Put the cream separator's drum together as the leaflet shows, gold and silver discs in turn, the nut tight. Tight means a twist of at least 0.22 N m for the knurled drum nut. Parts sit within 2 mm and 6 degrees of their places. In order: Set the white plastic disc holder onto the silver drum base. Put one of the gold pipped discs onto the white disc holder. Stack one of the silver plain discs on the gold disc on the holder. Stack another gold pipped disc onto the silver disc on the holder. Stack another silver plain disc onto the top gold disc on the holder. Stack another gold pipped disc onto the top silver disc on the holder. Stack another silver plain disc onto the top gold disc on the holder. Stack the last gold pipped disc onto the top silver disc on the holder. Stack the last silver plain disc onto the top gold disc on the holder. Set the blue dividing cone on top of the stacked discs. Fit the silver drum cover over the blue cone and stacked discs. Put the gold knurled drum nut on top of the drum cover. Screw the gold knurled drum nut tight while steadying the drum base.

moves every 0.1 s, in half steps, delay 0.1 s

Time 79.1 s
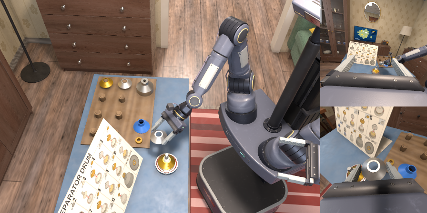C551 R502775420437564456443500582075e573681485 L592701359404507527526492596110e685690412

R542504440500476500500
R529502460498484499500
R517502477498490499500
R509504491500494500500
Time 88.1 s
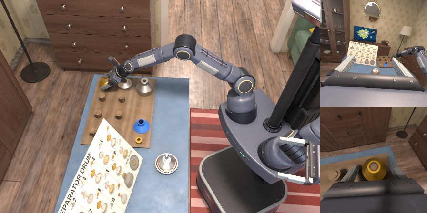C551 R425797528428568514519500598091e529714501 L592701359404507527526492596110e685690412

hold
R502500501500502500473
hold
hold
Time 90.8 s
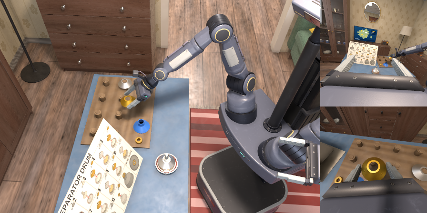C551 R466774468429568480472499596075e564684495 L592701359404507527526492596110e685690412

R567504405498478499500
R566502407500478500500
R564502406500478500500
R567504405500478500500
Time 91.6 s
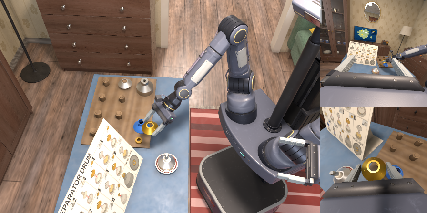C551 R492774431438568460445499584075e574681485 L592701359404507527526492596110e685690412

R563504410500478500500
R561502413500478500500
R551502431500484500500
R537502451500488500500
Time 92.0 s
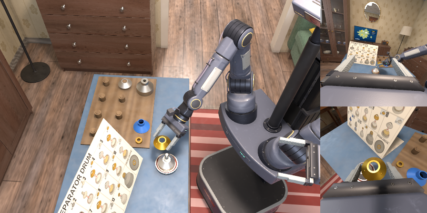C551 R505774412445568451433500575075e578681478 L592701359404507527526492596110e685690412

R522502470500492500500
R513502482
R505502494498498499500
hold
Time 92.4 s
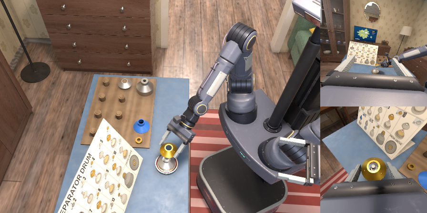C551 R510774406448568449430500571075e579681476 L592701359404507527526492596110e685690412

hold
hold
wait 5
R499504502
R498506504
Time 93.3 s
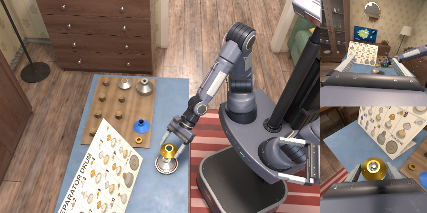C551 R510774406448568449430500571075e579681477 L592701359404507527526492596110e685690412

hold
hold
hold
R498510499
R495520496
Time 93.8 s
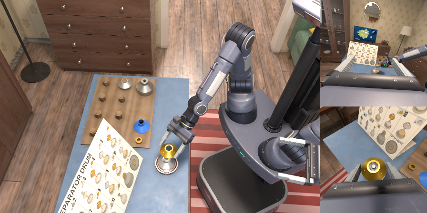C551 R510775406448568449430500571075e578681477 L592701359404507527526492596110e685690412

R491538491
R489552491
R492560494e453522483
R496556498
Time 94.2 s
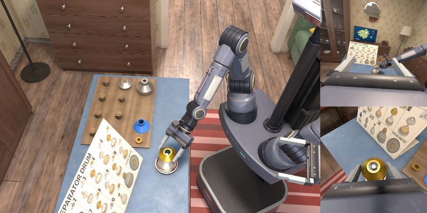C551 R508783404448568449430500571075e568685473 L592701359404507527526492596110e685690412

R502548501
R501540503
R501526503
R501516503500498500513
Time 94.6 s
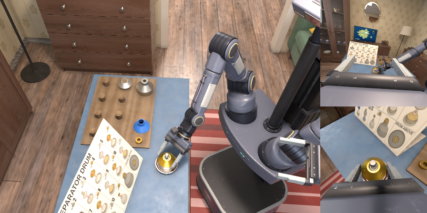C551 R507792404448568449430500571075e561689471 L592701359404507527526492596110e685690412

R501508503
hold
R501504503
hold
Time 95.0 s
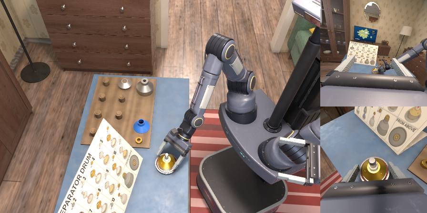C551 R507793404448568448429500571088e560690472 L592701359404507527526492596110e685690412

hold
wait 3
R502500501
hold
hold
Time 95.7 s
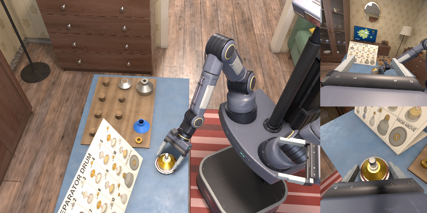C551 R508793404448568448429500571088e560690471 L592701359404507527526492596110e685690412

hold
R507494510
R515484520500502500500
R520470542500504500500
R519460565501508498503
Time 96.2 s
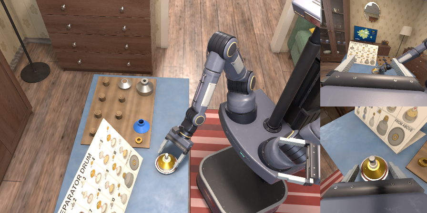C551 R511788410448568449431500572088e564686476 L592701359404507527526492596110e685690412

R500464588502514496500
R477474599502520496500
R456486603502524495500
R446490605501526494500
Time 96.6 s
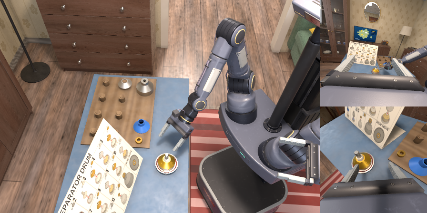C551 R506783427444570457440501580088e572681488 L592701359404507527526492596110e685690412

R445492602501526494500
R444494604502526495500
R444496604502526495500
R448498601502524495500
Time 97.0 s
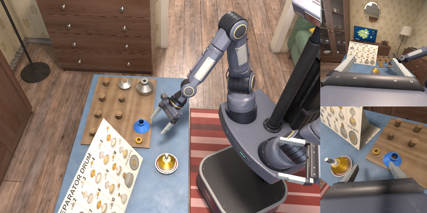C551 R493780451440574470458503591091e574680493 L592701359404507527526492596110e685690412

R446500605502526495500
R447504603502526495500
R445506602502526495500
R444508604502526495500
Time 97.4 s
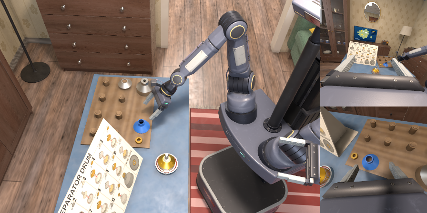C551 R482780472439577482475503597091e573681493 L592701359404507527526492596110e685690412

R446510605502526495500e473510497
R449512604502524495500e468512499
R448514606502526495500
R447514603502526496500
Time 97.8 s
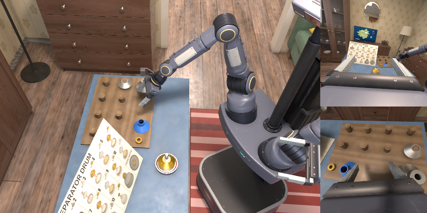C551 R472782491439579493491503600091e565684492 L592701359404507527526492596110e685690412

R448516601502526496500
R449516604502526495500
R450516600502524495500
R456514592502522496500
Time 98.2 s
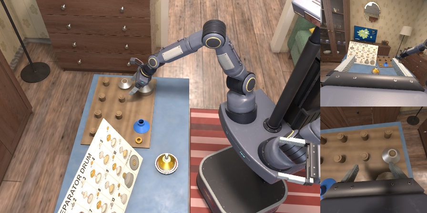C551 R461785512442582504509501600091e553690490 L592701359404507527526492596110e685690412

R464512576502518496500
R474508558501514498500
R484506536501510498500
R492504523
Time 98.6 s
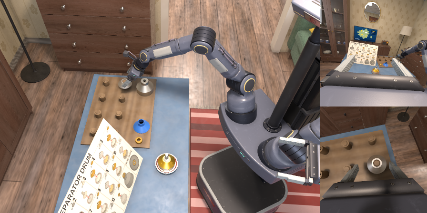C551 R454787525445583511520500598091e545696489 L592701359404507527526492596110e685690412

R496502509
hold
hold
hold
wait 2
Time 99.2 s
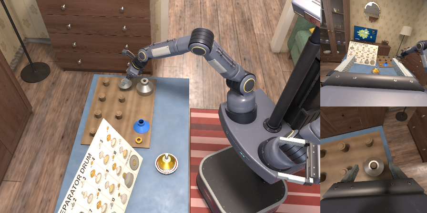C551 R454787526445583511521500598091e544697490 L592701359404507527526492596110e685690412

R503502499500502500500
hold
hold
hold
R499508502
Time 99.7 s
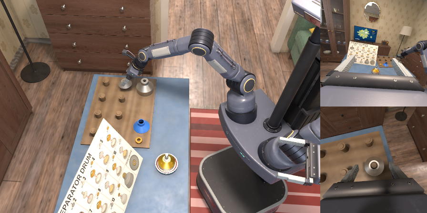C551 R454787526446583512522500598091e544697489 L592701359404507527526492596110e685690412

R497518501
R493530501
R490538502
R492538503
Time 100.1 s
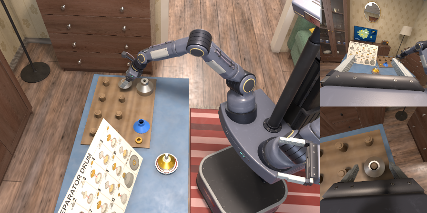C551 R452793526446583512522500598091e541700490 L592701359404507527526492596110e685690412

R495532502
R497522501
R499516502
R502510501
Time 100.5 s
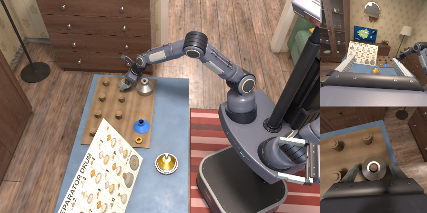C551 R451798526446583512521500598091e538702491 L592701359404507527526492596110e685690412

hold
hold
R503502499500500500473
hold
hold
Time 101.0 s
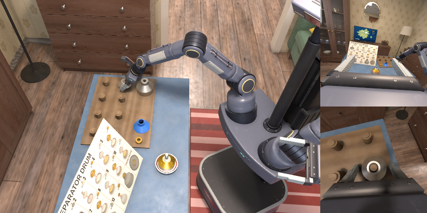C551 R451798526446583512521500598090e538703491 L592701359404507527526492596110e685690412

hold
hold
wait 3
R502490501
R502472501
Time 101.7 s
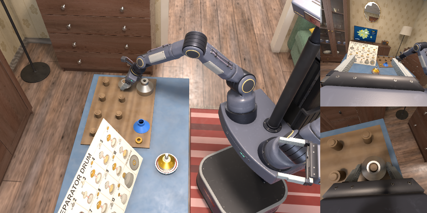C551 R451797526446583512521500598074e538702491 L592701359404507527526492596110e685690412

R502444495499498502500
R507424485500496500500
R518416464500492500500
R528424442500486500500
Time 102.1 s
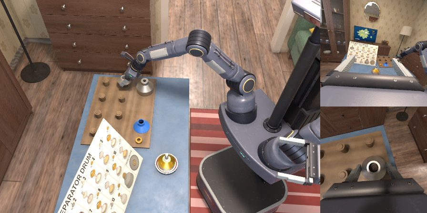C551 R453783523445583510518500598074e546696487 L592701359404507527526492596110e685690412

R537446422500482500500
R542470407500478500500
R547490396500476500500
R546498398500476500500
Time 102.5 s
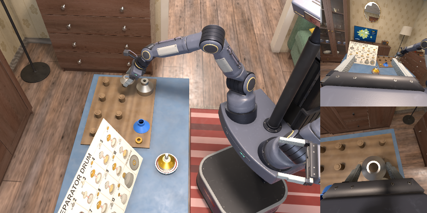C551 R461775504444583502504500600074e558688484 L592701359404507527526492596110e685690412

R547502396500476500500
R546502398500476500500
R548504399500476500500
R550502395500474500500e543484493
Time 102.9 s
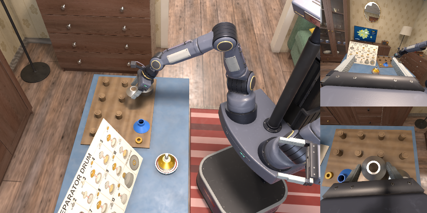C551 R470775485444583494488500599074e568684481 L592701359404507527526492596110e685690412

R548502399498476499500e541486492
R546502398498476499500e536490488
R546502398500476500500e534494483
R547502396500476500500
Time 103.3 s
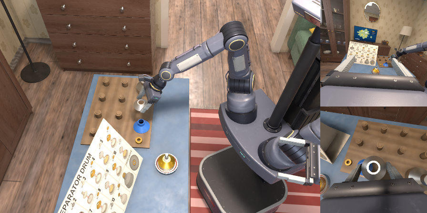C551 R480775464446583484471500596074e575682478 L592701359404507527526492596110e685690412

R550502395500476500500
R548502399500476500500
R549502397500474500500
R548502399498474499500
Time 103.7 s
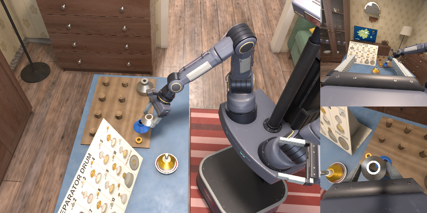C551 R491775440450583474453499588074e581681473 L592701359404507527526492596110e685690412

R549502397498476499500
R548502399500476500500
R547502401500476500500
R544502408498478499500
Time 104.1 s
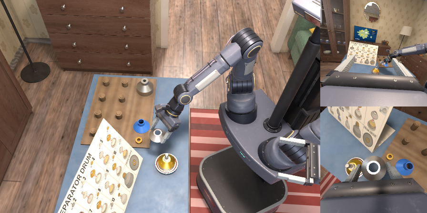C551 R500775421455583467440499580074e585683466 L592701359404507527526492596110e685690412

R536500424498482499500
R527502449500486500500
R517502466500490500500
R511502481
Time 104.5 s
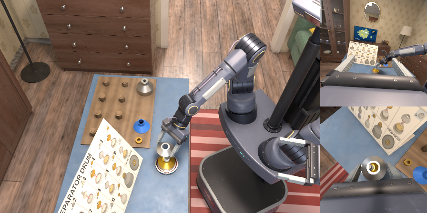C551 R507775405460583461430500572074e586684462 L592701359404507527526492596110e685690412

hold
R503500499
hold
R499502502
hold
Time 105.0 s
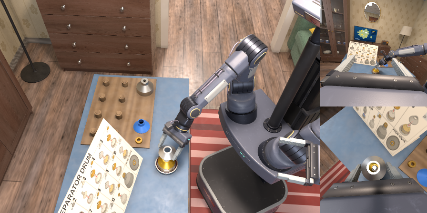C551 R508775404460583461430500571074e587684462 L592701359404507527526492596110e685690412

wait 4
R500502504
hold
hold
R499502502500498500500
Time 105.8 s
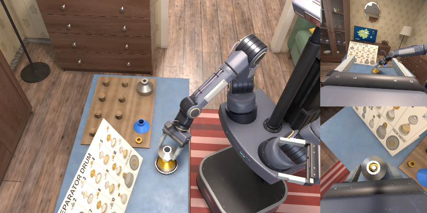C551 R508775404460583461430500571074e587684462 L592701359404507527526492596110e685690412

hold
R499504502
R501514503
R500528500
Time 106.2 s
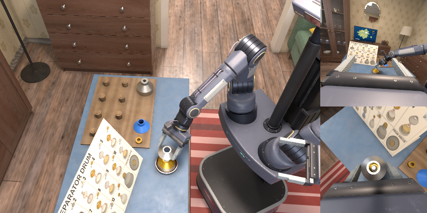C551 R508776404460583461429500571074e586684462 L592701359404507527526492596110e685690412

R500550500
R500566500
R499566502
R499556502
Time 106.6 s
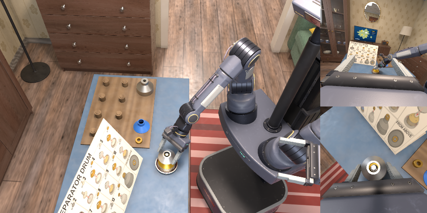C551 R508787404460583461430500571074e579687459 L592701359404507527526492596110e685690412

R501538503
R501522503500500500513
R501512503
hold
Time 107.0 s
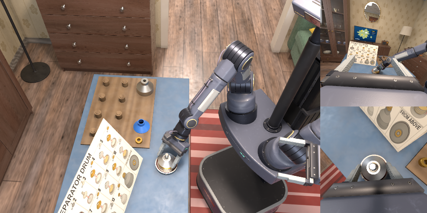C551 R507793404460583461430500571074e575689458 L592701359404507527526492596110e685690412

hold
hold
hold
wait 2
R507496508
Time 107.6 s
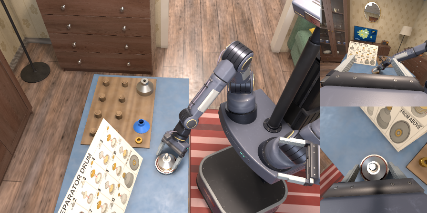C551 R508793404460583461430500571087e574689458 L592701359404507527526492596110e685690412

R515488520497502501500
R520476542497504503500
R517468565498508505468
R493472584496516509500
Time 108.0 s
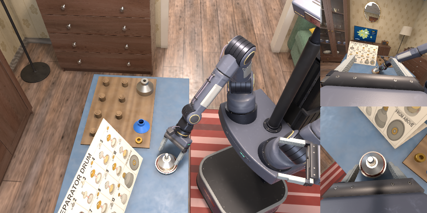C551 R511788412457582461432499573087e579684466 L592701359404507527526492596110e685690412

R466484594492522514500
R447494599491526516500
R439498597491526516500
R438500595491526516500e464500565
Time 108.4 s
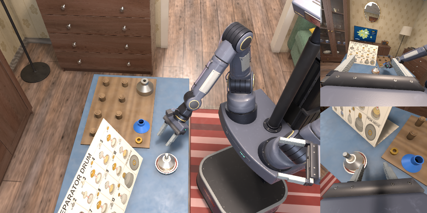C551 R501785431443574464446498584055e573682481 L592701359404507527526492596110e685690412

R438502595491526516500e467504560
R438502593491526516500
R441500587491526516500
R455500570492522514500
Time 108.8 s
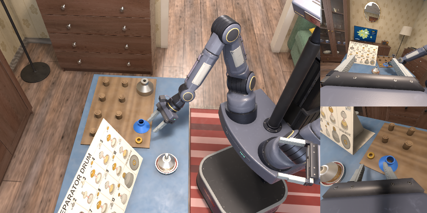C551 R487784452428564473464500593055e565683493 L592701359404507527526492596110e685690412

R468500551496514509500
R481500533498508505500
R486500520498506504500e499502517
R496504509
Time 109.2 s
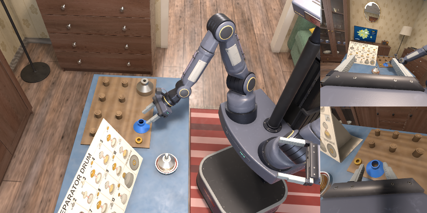C551 R483784458424561476470500595055e563685497 L592701359404507527526492596110e685690412

hold
R501502503
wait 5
R500504500
hold
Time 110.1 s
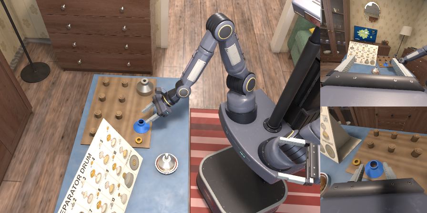C551 R483784458424560476470500595055e562685497 L592701359404507527526492596110e685690412

hold
R502502501
hold
R500504500
R494512499
R486520496
R478530495
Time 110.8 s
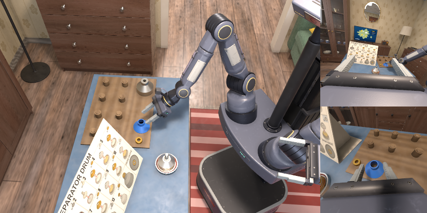C551 R481786457424560476470500595055e560686496 L592701359404507527526492596110e685690412

R475534493e465520500
R480530495e469518506
R486520498e482512505
Re494504504
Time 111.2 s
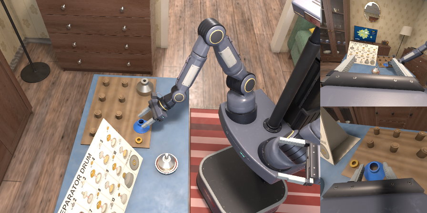C551 R477791456424560476470500595055e553690496 L592701359404507527526492596110e685690412

hold
hold
R502502501499500502469
hold
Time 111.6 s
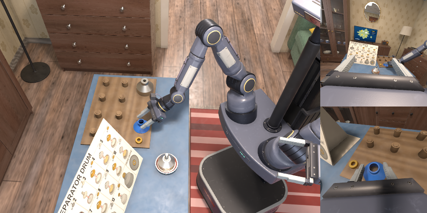C551 R477792456424560476470500595055e552691496 L592701359404507527526492596110e685690412

R499504502500500500500
hold
hold
R502502501
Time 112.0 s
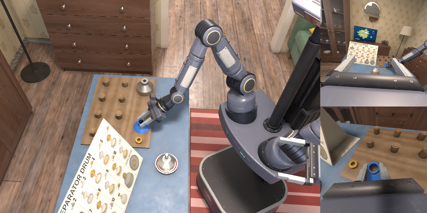C551 R476792456424560476470500595031e552691496 L592701359404507527526492596110e685690412

hold
R502502501500500500491
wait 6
R502490501
R502474501
R503448497
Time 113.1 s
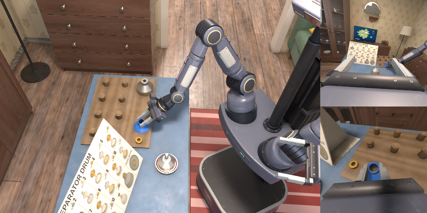C551 R477789456424560476470500595031e554690496 L592701359404507527526492596110e685690412

R509428491500498500500
R518414475500492500500
R530416459500488500500
R543434438500482500500
